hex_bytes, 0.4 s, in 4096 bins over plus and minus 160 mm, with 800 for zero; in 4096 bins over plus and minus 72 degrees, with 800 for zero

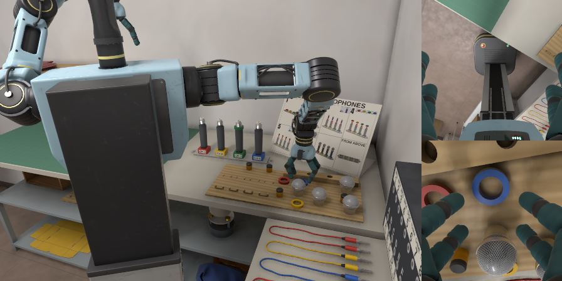R 306 606 1000, 0 100 1, 86 0 -51, 50, tips 18 -33 131, 19 33 131, -19 33 131, -19 -33 131. L -342 103 1157, 0 100 0, 99 0 14, 112, tips 19 66 131, 19 -66 131, -19 -66 131, -19 66 131. Base. Camera 1441, -3 40 91, 100 6 0

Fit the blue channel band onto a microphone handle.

7FF7F79618027FB800903800800800800800800800800800800800800800800800800800800000800800800800800800800800800800800800800800800
